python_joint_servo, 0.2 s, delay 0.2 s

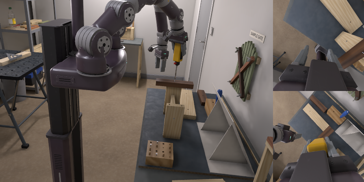R joints -54 54 -4 68 0 39 1, 423 308 1251, 23 31 -92, 80 -60 0, 46. L joints 45 45 6 112 2 18 -20, 326 451 1101, 1 -1 -100, 44 -90 1, 66. Torso joints 961. Base. Camera 280 -1007 1572, -6 91 -41, 99 9 6
right.servo_j([-0.939, 0.939, -0.074, 1.195, 0.000, 0.680, 0.011])
right.gripper.move(0.046)
left.servo_j([0.782, 0.778, 0.103, 1.947, 0.032, 0.316, -0.352])
left.gripper.move(0.066)
torso.move(0.961)
base.move(0.000, 0.000, 0.000)

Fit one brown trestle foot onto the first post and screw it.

right.servo_j([-0.939, 0.958, -0.067, 1.189, -0.001, 0.670, 0.013])
right.gripper.move(0.036)
left.servo_j([0.783, 0.780, 0.101, 1.942, 0.032, 0.322, -0.352])
torso.move(0.960)
